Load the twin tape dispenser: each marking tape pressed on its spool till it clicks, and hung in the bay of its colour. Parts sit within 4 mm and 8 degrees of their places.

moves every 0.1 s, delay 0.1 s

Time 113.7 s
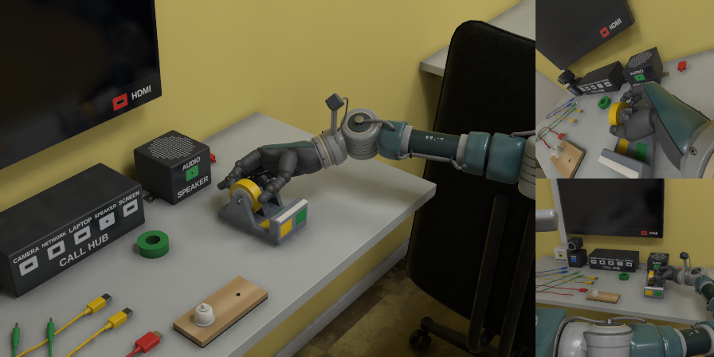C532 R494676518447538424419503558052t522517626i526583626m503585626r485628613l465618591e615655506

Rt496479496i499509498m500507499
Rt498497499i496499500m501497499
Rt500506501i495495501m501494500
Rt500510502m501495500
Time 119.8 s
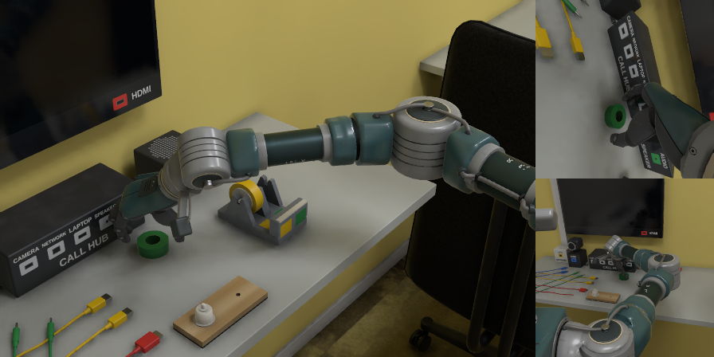C532 R454684497504593537401501510070t515506624i523591626m507592626r490540566l479539559e559632490

Rt500506500i500498500m500496500
R501501499t500496500m500498500
Rt500497500
hold
hold
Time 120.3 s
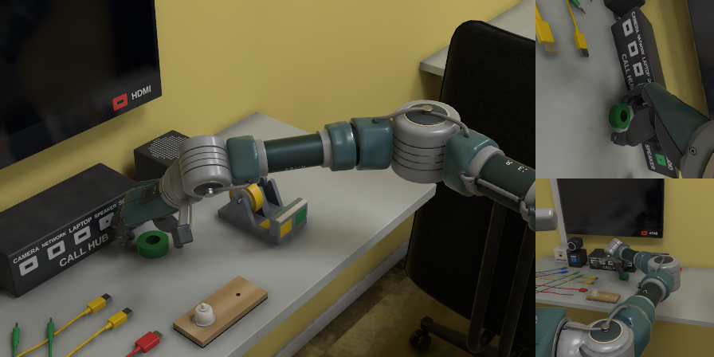C532 R454686497504593537401500510068t515505625i523589626m506588626r490540566l479539559e559633490

hold
Rt500504500i500497500m500495500
hold
Ri500497500m500495500
Rt500504500i500497500m500495500
Ri500496500m500495500
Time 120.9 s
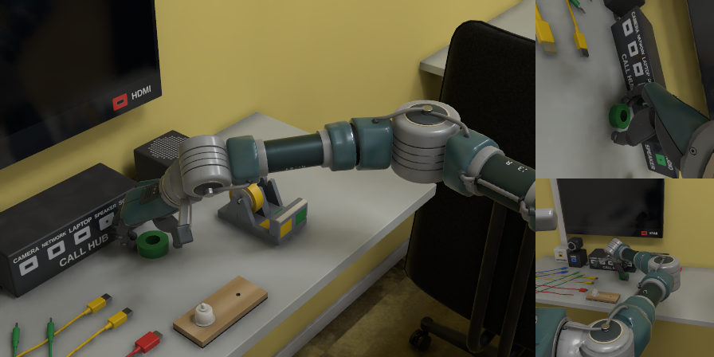C532 R454686497504593537401500510061t515509625i523586626m506583626r490540566l479539559e559633490

Rt500504500m500495500
Rt500504500i500496500m500495500
Rt500504500i500496500m500494500
Rt500504500i500496500m500494500
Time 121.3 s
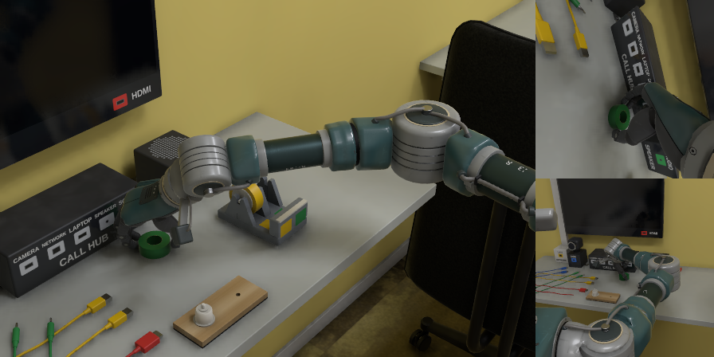C532 R454686497504593537401500510051t515513625i523581626m506577626r490540566l479539559e559633490

Rt500499500i500495500m500500499
Ri500495500
Ri501494500
Ri500494500
